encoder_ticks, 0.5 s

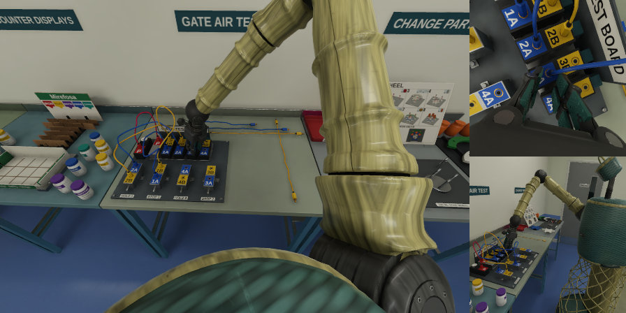R joints 131 26 23 112 -82 -26 50, 753 -194 79, 30 10 -95, 30 -95 0, 28. Torso joints 682. Base. Head -30 46. Camera 120 -41 671, 60 -35 -72, -50 -87 0
3538,2348,2306,3326,1119,1751,2613,28,682,0,0,2048,1705,2575

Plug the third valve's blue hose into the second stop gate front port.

3548,2378,2345,3307,1219,1672,2486,28,682,0,0,2048,1707,2574
